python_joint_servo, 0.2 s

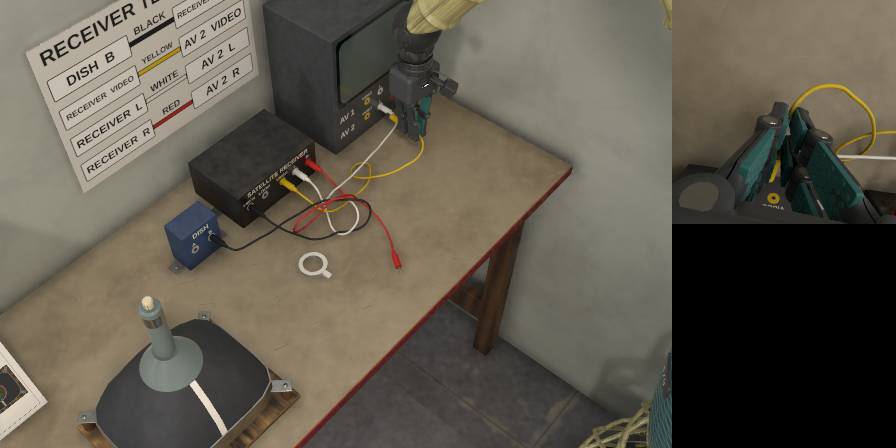R joints 147 13 -21 108 2 -37 8, 657 -483 77, -1 0 -100, 55 83 0, 6. Torso joints 440. Base. Camera 465 620 1119, 20 -61 -77, -96 -27 -3
arm.servo_j([2.566, 0.225, -0.359, 1.891, 0.029, -0.647, 0.140])
arm.gripper.move(0.006)
torso.move(0.440)
base.move(0.000, 0.000, 0.000)

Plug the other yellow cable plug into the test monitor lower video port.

arm.servo_j([2.537, 0.257, -0.335, 1.856, -0.011, -0.641, 0.070])
arm.gripper.move(0.000)
